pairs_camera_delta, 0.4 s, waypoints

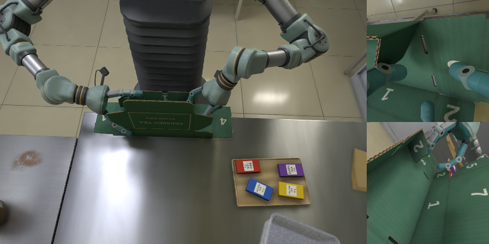R -158 -50 812, 95 19 24, 9 56 -82, 142, tips 0 -92 141, 73 42 145, -75 47 143. L 53 -31 849, -47 57 68, 82 -1 57, 56, tips 0 36 147, 29 -19 147, -31 -18 147. Base. Camera 789, 2 -45 -89

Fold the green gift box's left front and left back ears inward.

R: position x=+2 y=-1 z=+0 rotation rx=+0.0 ry=+0.1 rz=+0.0 grip=-6 thumb thumb_x=+0 thumb_y=+10 thumb_z=+4 index index_x=-10 index_y=-6 index_z=+3 middle middle_x=+13 middle_y=-10 middle_z=+6 | L: position x=+60 y=+31 z=-14 rotation rx=-0.6 ry=-7.6 rz=-9.8 grip=+2 thumb thumb_x=+0 thumb_y=-1 thumb_z=+0 index index_x=+3 index_y=+0 index_z=+0 middle middle_x=+0 middle_y=+0 middle_z=+0
